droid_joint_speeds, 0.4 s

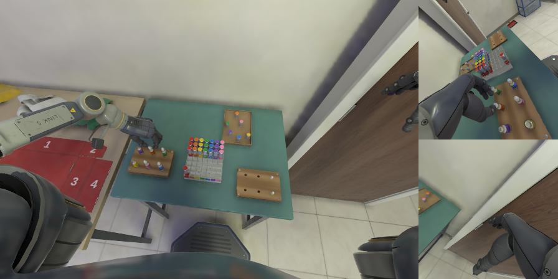R joints 82 74 -55 101 72 -90 8, 451 -420 1211, 0 0 -100, 100 0 0, 96, tips 15 -12 123, 21 106 124, 4 106 125, -13 107 122, -28 104 102. L joints 74 80 -114 91 -61 52 102, 406 268 963, 0 0 -100, -20 98 0, 20, tips 15 -30 124, 24 -65 125, 6 -64 125, -10 -40 66, -21 -39 59. Torso joints 710. Base. Head 7 59. Camera 100 8 1556, 51 6 -86, 12 -99 0

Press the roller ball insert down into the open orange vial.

[0.00, 0.00, 0.00, 0.00, 0.00, 0.00, 0.00, 0.00, 0.000, 0.000, 0.000, 0.000, 0.000, 0.000, 0.000, 0.000, 0.000, 0.000, 0.000, 0.000, 0.000, 0.000, 0.000, -0.06, -0.04, -0.03, -0.01, -0.03, -0.07, 0.03, 0.79, 0.000, 0.000, 0.000, 0.000, 0.000, 0.000, 0.000, 0.000, 0.000, 0.000, 0.000, 0.000, 0.000, 0.000, 0.000, 0.000, 0.000, 0.000, 0.000, 0.00, 0.00]
